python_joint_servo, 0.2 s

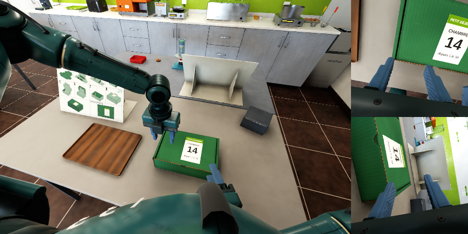R joints 50 34 -124 128 -51 -92 17, 334 -57 134, 93 32 -20, 20 3 98, 50. L joints 111 30 -126 111 99 -60 70, 409 125 178, 0 -1 -100, -5 -100 1, 52. Torso joints 491. Base. Head 12 45. Camera 109 17 602, 69 15 -71, 21 -98 0
right.servo_j([0.879, 0.592, -2.164, 2.229, -0.885, -1.603, 0.305])
right.gripper.move(0.050)
left.servo_j([1.929, 0.529, -2.206, 1.941, 1.724, -1.045, 1.226])
left.gripper.move(0.052)
torso.move(0.491)
base.move(0.000, 0.000, 0.000)
head.move(0.211, 0.786)

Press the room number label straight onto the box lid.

right.servo_j([0.881, 0.601, -2.167, 2.234, -0.891, -1.603, 0.310])
left.servo_j([1.919, 0.595, -2.171, 1.954, 1.711, -1.101, 1.192])
head.move(0.208, 0.784)
